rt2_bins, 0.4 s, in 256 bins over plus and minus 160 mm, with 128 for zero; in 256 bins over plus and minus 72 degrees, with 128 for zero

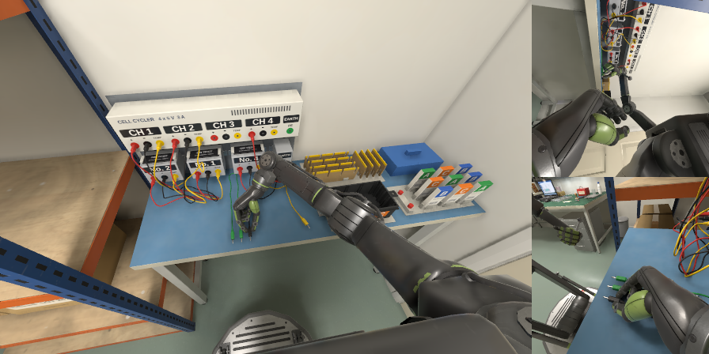R 407 -4 14, -64 -6 -76, 0 100 -8, 0, tips 15 37 124, 16 58 125, 6 43 73, -10 40 65, -21 39 59. L 70 213 47, -6 -74 66, -96 22 15, 10, tips 15 -34 125, 21 -59 126, 4 -59 126, -13 -60 122, -28 -62 109. Base. Head -9 49. Camera 97 -10 610, 65 -10 -75, -15 -99 0

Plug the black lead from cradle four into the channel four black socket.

0 128 128 128 128 128 128 255 128 126 129 128 129 129 128 128 126 128 128 126 128 128 126 128 128 128 128 128 128 229 128 128 128 128 128 128 128 128 128 128 128 128 128 128 128 128 128 128 128 128
